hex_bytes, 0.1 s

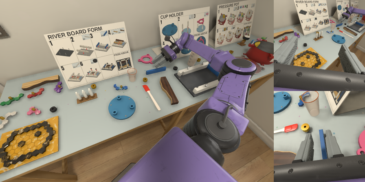R 115 465 588, -78 58 -25, -31 0 95, 30. L -494 251 -19, 42 20 89, 90 2 -43, 94. Base. Head -40 52. Camera 545, 0 78 62, 100 0 0

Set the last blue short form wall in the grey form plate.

7E87FE809800800800AED800800800800800800000800800800800800
